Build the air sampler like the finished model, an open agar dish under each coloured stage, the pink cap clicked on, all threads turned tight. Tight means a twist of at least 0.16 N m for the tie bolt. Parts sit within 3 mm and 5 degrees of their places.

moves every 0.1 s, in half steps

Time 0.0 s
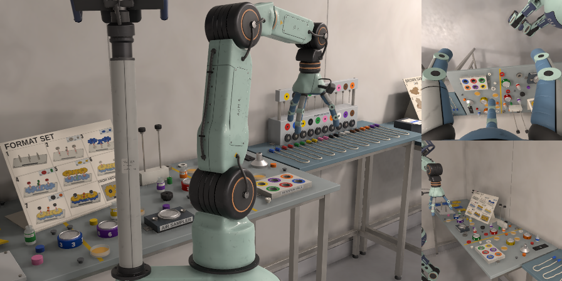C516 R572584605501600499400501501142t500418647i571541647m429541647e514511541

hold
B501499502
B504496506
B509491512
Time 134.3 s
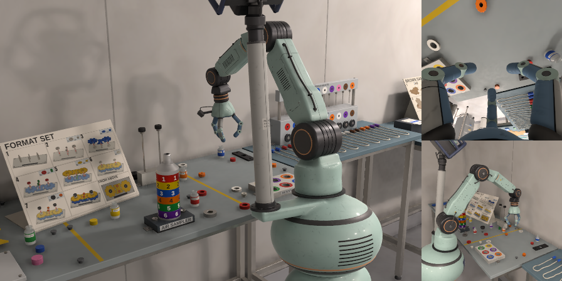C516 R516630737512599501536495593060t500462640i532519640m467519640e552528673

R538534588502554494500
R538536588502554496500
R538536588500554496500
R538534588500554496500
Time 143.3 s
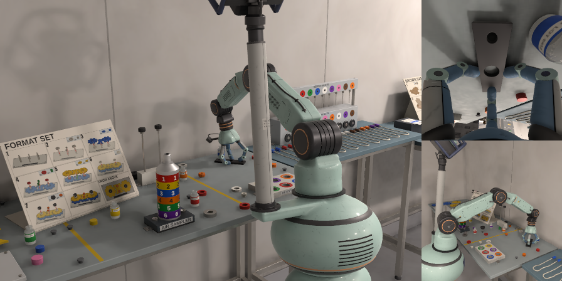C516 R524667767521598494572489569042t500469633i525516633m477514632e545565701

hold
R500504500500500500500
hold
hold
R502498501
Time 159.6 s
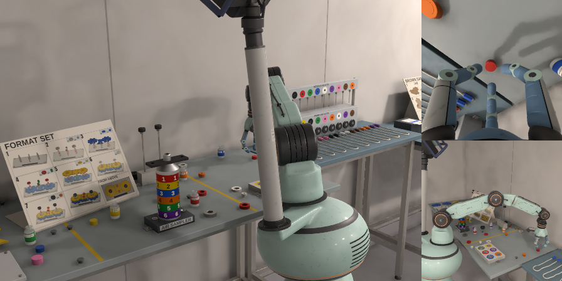C516 R547657780500600500424500565040t500472647i524514646m476514646e552568698

R501534494t500512500i490494500m510494500
R500528500t500512500i490494500m510494500
R500518500t500503499i497498499m503498499
Rt500505497i493496496m507496496
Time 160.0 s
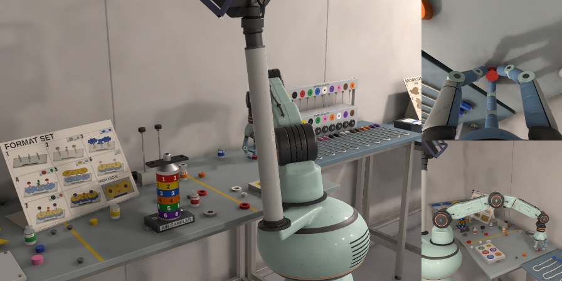C516 R548663779500600500424500565022t500482647i517510647m483510647e551570698

Rt500506496i491495495m508496495
R500502500i492496497m508496497
Rt500506498
Rt500505498
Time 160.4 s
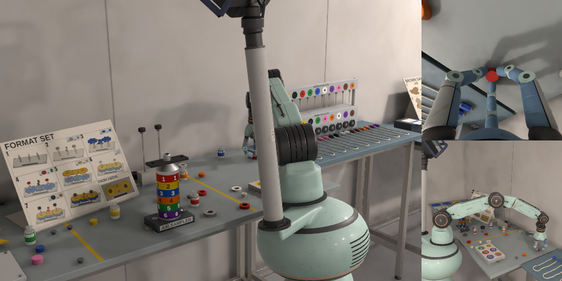C516 R548663779500600500424500565021t500483646i516509646m484509646e551570698

hold
hold
R500484500
R496468498
R483468495
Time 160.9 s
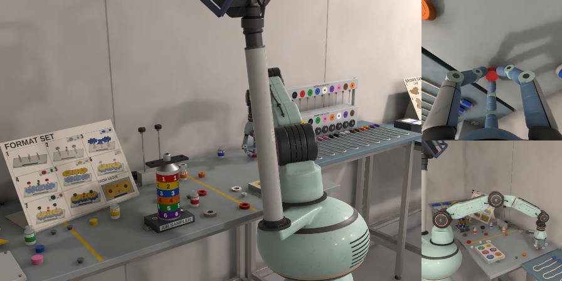C516 R547660779500600500424500565021t500483646i516509646m484509646e551568698

R466478492
R445488487
R425496483
R421500481
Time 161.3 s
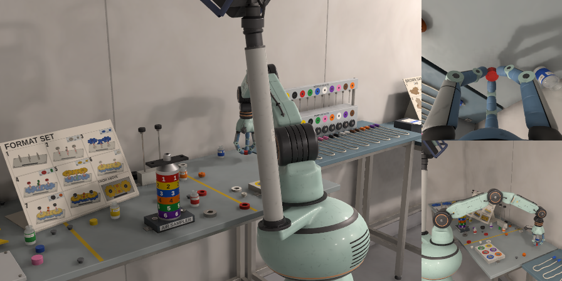C516 R536657776500600500424500565021t500483646i516509646m484509646e545565695

R427502482
R446510488
R465520491
R484528497
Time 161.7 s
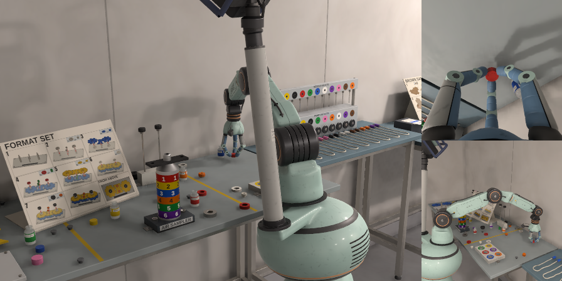C516 R524659773500600500424501565021t500483646i516509646m484509646e539566694

R494530499
R498520499
hold
hold
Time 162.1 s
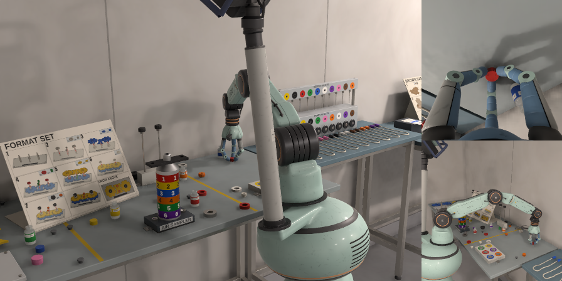C516 R523663773500600500424500565021t500483646i516509646m484509646e539568695

hold
hold
hold
Rt500502499i496498498m504498498
Rt500499500i499500500m501500500
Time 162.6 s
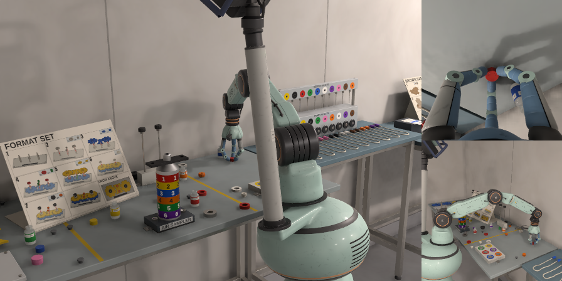C516 R523663773500600500424500565021t500482646i516509646m483509646e539568695

Rt500498500i502501500m498501500
Rt500496500i503502500m497502500
Rt500497500i503502500m497502500
Rm498501500
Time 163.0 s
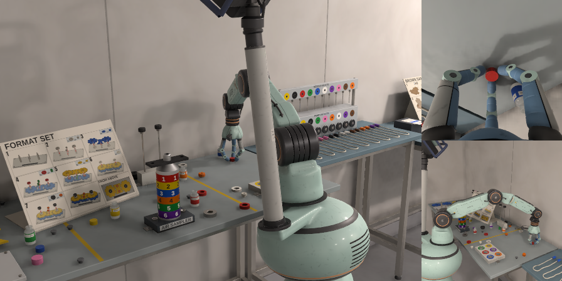C516 R523663773500600500424500565029t500478646i519511647m480511646e539568695

Rt500499500i502501500
Rt500499500
Rt500498500m499501500
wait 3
R502482494t500498500i502501500m498501500
